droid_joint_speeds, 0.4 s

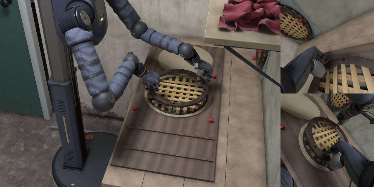R joints 28 33 -81 119 0 -72 64, 359 -33 80, 0 0 -100, 93 38 0, 9, tips 15 31 124, 15 64 126, 7 44 64, -10 42 56, -22 41 51. L joints 32 1 -38 70 -11 -75 61, 619 72 80, 0 0 -100, -93 -38 0, 11, tips 15 -28 124, 15 -61 126, 7 -45 62, -10 -42 56, -22 -42 51. Torso joints 860. Base. Camera 541 -1525 1285, -12 76 -63, 99 15 -1

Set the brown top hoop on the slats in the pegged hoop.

[-0.03, -0.02, -0.01, -0.09, -0.04, 0.07, 0.01, 1.00, 0.000, 0.000, 0.000, 0.000, 0.000, 0.000, 0.000, 0.002, -0.002, -0.003, 0.004, -0.001, -0.001, 0.002, 0.000, -0.01, -0.01, -0.01, -0.10, -0.01, 0.10, 0.02, 1.00, 0.000, 0.000, 0.000, 0.000, 0.000, 0.000, 0.000, 0.000, 0.000, 0.000, 0.000, 0.000, 0.000, 0.000, 0.000, 0.000, 0.000, 0.000, 0.000]
